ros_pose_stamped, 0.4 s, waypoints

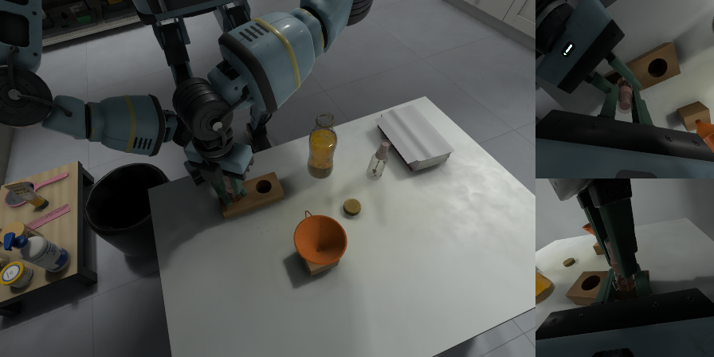R 525 -89 47, 95 24 -21, 25 -97 0, 28. L 518 -91 79, 0 1 -100, 66 75 1, 23. Base. Camera 862 -95 565, -56 14 -82, 35 93 -8
right_pose: {position: {x: 0.5245, y: -0.0888, z: 0.0471}, orientation: {x: -0.773, y: -0.098, z: -0.622, w: 0.079}}
right_gripper: {position: 0.0281}
left_pose: {position: {x: 0.5177, y: -0.0913, z: 0.0789}, orientation: {x: -0.353, y: -0.936, z: -0.003, w: 0.001}}
left_gripper: {position: 0.0227}
base: {forward: 0.0000, left: 0.0000, turn_left: 0.000}

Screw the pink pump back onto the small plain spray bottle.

right_pose: {position: {x: 0.5237, y: -0.0881, z: 0.0470}, orientation: {x: -0.772, y: -0.100, z: -0.623, w: 0.078}}
right_gripper: {position: 0.0203}
left_pose: {position: {x: 0.5177, y: -0.0913, z: 0.0789}, orientation: {x: -0.353, y: -0.936, z: -0.003, w: 0.002}}
left_gripper: {position: 0.0337}
base: {forward: -0.0002, left: 0.0001, turn_left: 0.000}
